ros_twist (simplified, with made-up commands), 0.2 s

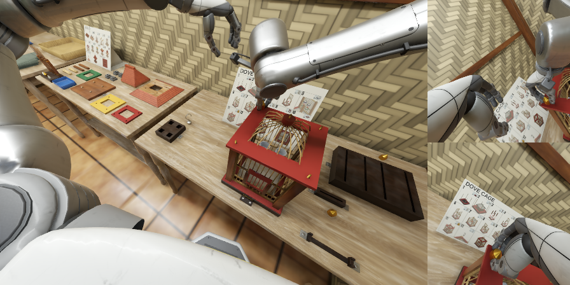R 598 -6 277, 0 0 -100, 90 -43 0, 16, tips 16 32 134, 26 65 135, 7 64 135, -11 47 60. L 634 151 431, 22 -26 -94, -60 72 -34, 42, tips 14 -22 134, 25 -80 135, 7 -80 135, -11 -80 131. Base. Camera 129 27 584, 61 20 -77, 31 -95 0

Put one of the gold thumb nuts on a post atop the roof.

right_twist: {linear: {x: -0.002, y: -0.001, z: -0.001}, angular: {x: 0.01, y: 0.00, z: -0.14}}
right_gripper: {position: 0.001}
right_thumb: {thumb_x: 0.000, thumb_y: 0.006, thumb_z: 0.000}
right_index: {index_x: 0.000, index_y: 0.000, index_z: 0.000}
right_middle: {middle_x: 0.000, middle_y: 0.000, middle_z: 0.000}
right_ring: {ring_x: 0.000, ring_y: 0.000, ring_z: 0.000}
left_twist: {linear: {x: 0.000, y: -0.002, z: 0.000}, angular: {x: 0.00, y: 0.00, z: 0.00}}
left_gripper: {position: 0.042}
left_thumb: {thumb_x: 0.000, thumb_y: 0.000, thumb_z: 0.000}
left_index: {index_x: 0.000, index_y: 0.000, index_z: 0.000}
left_middle: {middle_x: 0.000, middle_y: 0.000, middle_z: 0.000}
left_ring: {ring_x: 0.000, ring_y: 0.000, ring_z: 0.000}
cmd_vel: {linear: {x: 0.000, y: 0.000}, angular: {z: 0.00}}
